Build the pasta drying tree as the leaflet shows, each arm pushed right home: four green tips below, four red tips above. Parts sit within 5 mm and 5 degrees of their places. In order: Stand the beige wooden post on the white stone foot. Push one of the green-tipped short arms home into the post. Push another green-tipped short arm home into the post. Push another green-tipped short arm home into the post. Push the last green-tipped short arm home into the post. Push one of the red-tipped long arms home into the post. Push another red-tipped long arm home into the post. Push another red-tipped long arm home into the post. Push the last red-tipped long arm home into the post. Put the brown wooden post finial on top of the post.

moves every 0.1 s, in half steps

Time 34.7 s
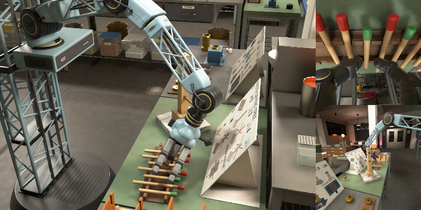C531 R505707498452588501481490402020t500477676i530624657m500521678r470624657e470576558

R500522500t500505498i500499501m500492497r500499501
R500526500t500501500i500501500m500499500r500500499
R500522500t500501500m500498500r500500499
R499518502t500508497i500496504m500488495r500496503
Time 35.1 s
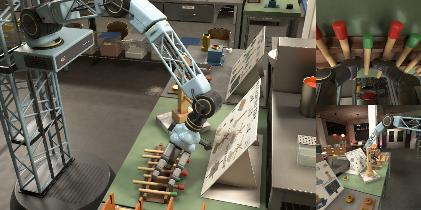C531 R505712498452588501481490402013t500480675i530625657m500516677r470623657e471579557

R499514502t500500501i500499500m500500501r500501499
R500508500t500501500i500501499m500498500r500501500
R500504500t500498502i500504496m500506503r500503498
Rt500497502m500505502
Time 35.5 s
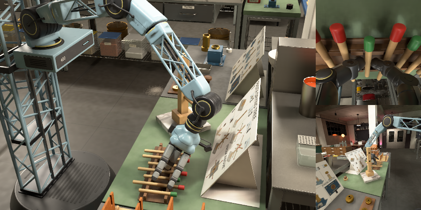C531 R505713498452588501481490402009t500482675i530622660m500515677r470625657e471580557

Rm500506502
Ri500503497
Rt500502500m500498500r500499501
R500508500t500511496i500500499m500483493r500495504
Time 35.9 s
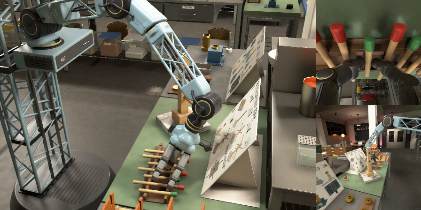C531 R505713498452588501481490402008t500483675i530621661m500514677r470624657e471580557

R500510500t500519491i500497502m500471485r500493506
Rt500521490i500494505m500468483r500493506
R499508502t500521490i500494505r500492506
R500508504i500493505r500492506
